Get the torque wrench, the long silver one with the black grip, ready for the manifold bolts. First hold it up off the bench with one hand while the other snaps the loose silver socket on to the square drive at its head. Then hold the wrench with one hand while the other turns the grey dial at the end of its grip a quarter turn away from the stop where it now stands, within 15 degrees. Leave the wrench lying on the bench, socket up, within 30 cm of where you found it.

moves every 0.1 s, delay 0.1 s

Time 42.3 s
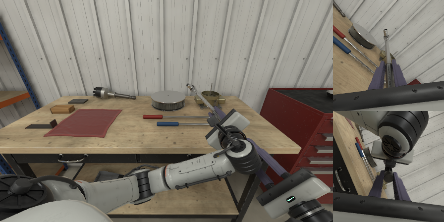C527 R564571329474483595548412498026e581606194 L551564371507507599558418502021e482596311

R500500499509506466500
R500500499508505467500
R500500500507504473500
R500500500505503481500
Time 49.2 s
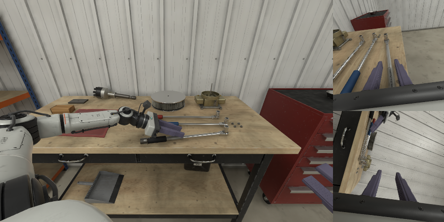C527 R583563296474483595487403479044e594598161 L521593375590541514515500401036e404552319

L486465498
L482459499
L480459497
L482463498
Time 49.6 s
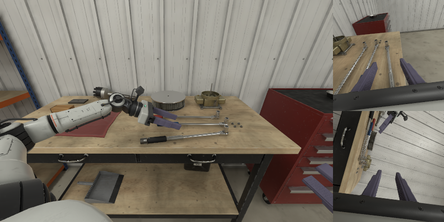C527 R583563296474483595487403479044e594597161 L514577374590541513514500401070e400556314

L487473498
L494484499
L498493500
hold
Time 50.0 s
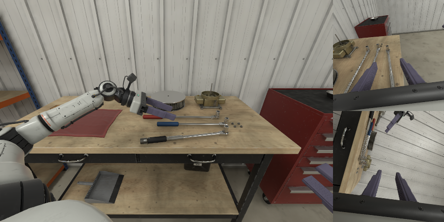C527 R583563296474483595487403480044e594598161 L509567374590541513514500401070e399559312

hold
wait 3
L501501500
hold
hold
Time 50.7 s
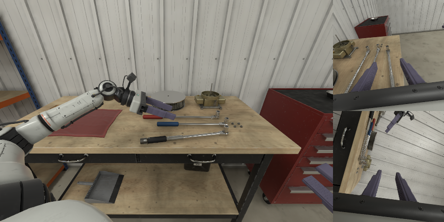C527 R583563296474483595487403480044e594597161 L509567374590541513514500401070e399559312

hold
hold
hold
hold
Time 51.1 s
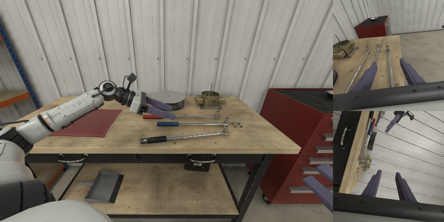C527 R583563296474483595487403480044e594597161 L510567374590541512514500401070e399559312

hold
hold
hold
hold
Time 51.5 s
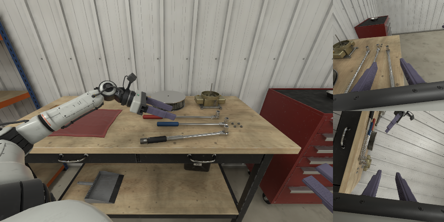C527 R583563296474483595487403480044e594597161 L510567374590541512514500401070e399559312

done
